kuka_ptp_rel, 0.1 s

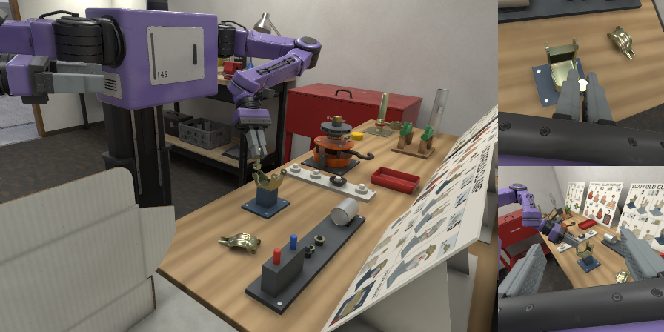R joints 85 138 87 133 20 -79 109, 301 -338 365, 46 88 -7, 88 -46 -6, 94. L joints 85 44 71 138 6 75 68, 407 24 150, 58 -37 -73, -43 -90 11, 10. Torso joints 794. Base. Camera 885 -646 460, -56 73 -39, 79 62 4

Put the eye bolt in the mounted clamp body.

R: PTP_REL {A1 0.00, A2 -0.06, A3 -0.01, A4 -0.05, A5 0.00, A6 0.00, A7 0.00}
L: PTP_REL {A1 -0.01, A2 -0.13, A3 -0.01, A4 0.00, A5 -0.06, A6 0.12, A7 0.05}
L: GRIP(0.0)
